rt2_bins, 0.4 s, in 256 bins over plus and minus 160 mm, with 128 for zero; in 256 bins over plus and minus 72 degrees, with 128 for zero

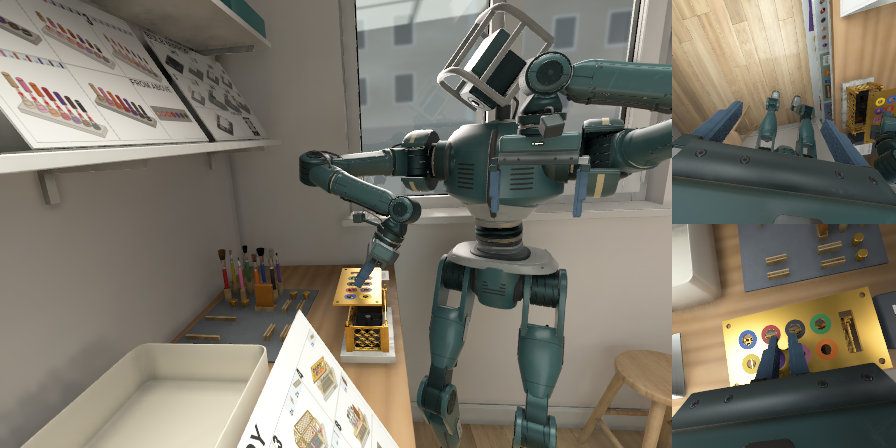R 373 -255 167, 24 -49 -84, -90 -44 0, 13. L 402 112 379, 0 0 -100, 0 -100 0, 110. Base. Camera 1068 155 517, -80 -54 -24, -55 84 -6

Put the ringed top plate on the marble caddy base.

0 123 138 108 128 128 128 254 128 128 128 128 128 128 0 128 128 128
